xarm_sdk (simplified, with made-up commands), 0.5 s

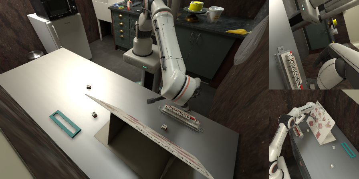R 412 489 99, -23 44 -87, -91 -42 3, 25, tips 22 34 176, 22 99 178, 9 62 103, -14 58 90, -30 55 84. Base. Camera 869 496 585, -57 -40 -72, -58 81 1
arm.set_servo_cartesian([412.2, 489.0, 98.7, 177.9, 29.9, -66.3])
arm.set_gripper_position(157)
arm.move_thumb(21.6, 33.8, 176.4)
arm.move_index(21.8, 98.7, 178.2)
arm.move_middle(9.0, 61.7, 103.3)
arm.move_ring(-14.1, 57.6, 90.5)
arm.move_little(-30.3, 55.1, 83.6)
base.move(0.0, 0.0, 0.0)

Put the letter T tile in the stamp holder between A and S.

arm.set_servo_cartesian([427.6, 440.5, 100.1, 177.0, 12.7, -38.4])
arm.set_gripper_position(158)
arm.move_thumb(22.0, 33.0, 176.4)
arm.move_index(21.6, 98.2, 178.1)
arm.move_middle(9.0, 61.7, 105.4)
arm.move_ring(-14.1, 57.6, 92.8)
arm.move_little(-29.5, 55.3, 84.9)
base.move(-0.2, 0.1, 0.0)
